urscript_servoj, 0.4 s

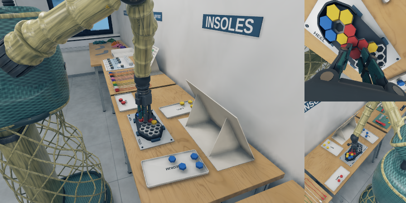R joints 121 30 25 125 -92 -37 52, 562 -196 83, -1 -1 -100, 47 -88 0, 29. Torso joints 807. Base. Camera 329 -1034 641, 28 84 -47, 94 -34 -4
servoj([2.1125, 0.5187, 0.4292, 2.1856, -1.5973, -0.6376, 0.9013])
rq_move(190)
set_torso([0.807])
set_base([0.000, 0.000, 0.0000])

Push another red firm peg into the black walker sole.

servoj([2.0914, 0.5092, 0.4237, 2.1762, -1.6219, -0.6234, 0.9228])
rq_move(214)
set_base([0.000, 0.000, -0.0001])
